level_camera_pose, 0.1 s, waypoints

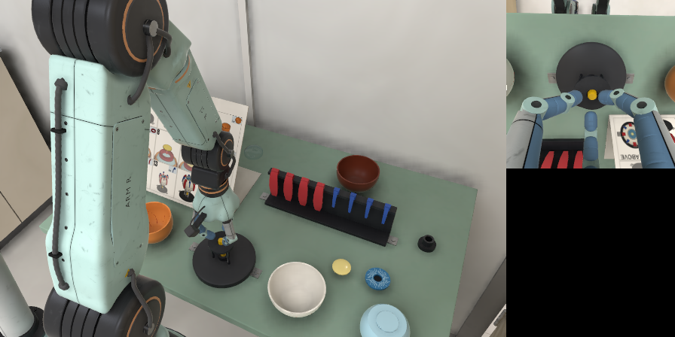R -113 741 561, -2 100 0, -55 -1 83, 26, tips 0 -21 146, 18 10 146, -18 11 146. Base. Camera 1646, -4 70 72, 100 6 0
R472685390498600500445499583026t500500500i500500500m500500500 B500500500

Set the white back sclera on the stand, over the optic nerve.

R498683372499600500445499584133t500445501i548528501m452527501 B500499500
